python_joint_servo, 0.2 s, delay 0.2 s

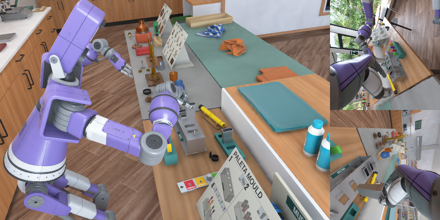R joints 89 39 -60 110 49 -58 -30, 597 -56 230, 68 -12 -72, 17 99 0, 13, tips 15 27 124, 15 66 126, 7 44 67, -10 41 60. L joints 8 71 41 129 105 -67 -74, 416 292 292, 64 0 -77, 0 100 0, 20, tips 15 -23 124, 15 -71 125, 7 -43 74, -10 -40 66. Torso joints 411. Base. Camera 104 -1106 926, 28 80 -53, 92 -38 -8
right.servo_j([1.559, 0.685, -1.039, 1.917, 0.859, -1.007, -0.522])
right.gripper.move(0.013)
right.move_thumb(0.015, 0.027, 0.124)
right.move_index(0.015, 0.066, 0.126)
right.move_middle(0.007, 0.044, 0.067)
right.move_ring(-0.010, 0.041, 0.060)
left.servo_j([0.138, 1.231, 0.711, 2.254, 1.835, -1.175, -1.299])
left.gripper.move(0.020)
left.move_thumb(0.015, -0.023, 0.124)
left.move_index(0.015, -0.071, 0.125)
left.move_middle(0.007, -0.043, 0.074)
left.move_ring(-0.010, -0.040, 0.066)
torso.move(0.411)
base.move(0.000, 0.000, 0.000)

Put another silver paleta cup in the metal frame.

right.servo_j([1.509, 0.650, -1.064, 1.897, 0.782, -0.973, -0.503])
right.gripper.move(0.000)
right.move_thumb(0.015, 0.031, 0.123)
right.move_index(0.016, 0.061, 0.124)
right.move_ring(-0.010, 0.041, 0.059)
left.servo_j([0.138, 1.230, 0.712, 2.254, 1.836, -1.176, -1.301])
left.move_thumb(0.015, -0.022, 0.124)
left.move_middle(0.007, -0.043, 0.075)
